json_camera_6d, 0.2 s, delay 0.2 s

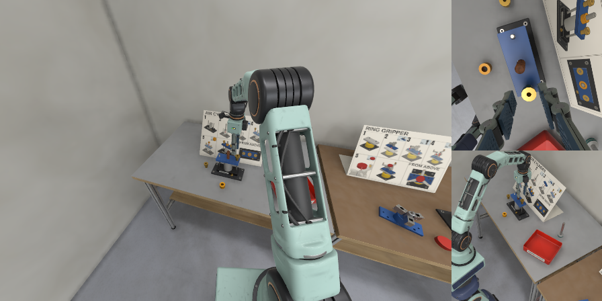R 50 -12 784, 1 75 67, 31 -63 71, 37. Base. Camera 717, 0 -75 -67
{"arm": {"position": [0.050, -0.012, 0.784], "rotation": [-0.951, -0.202, 0.236, 0.310, -0.634, 0.708], "gripper": 0.037}, "base": [0.000, 0.000, 0.000]}

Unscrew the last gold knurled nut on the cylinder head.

{"arm": {"position": [0.064, 0.014, 0.802], "rotation": [-0.777, -0.413, 0.475, 0.629, -0.520, 0.578], "gripper": 0.037}, "base": [0.000, 0.000, 0.000]}
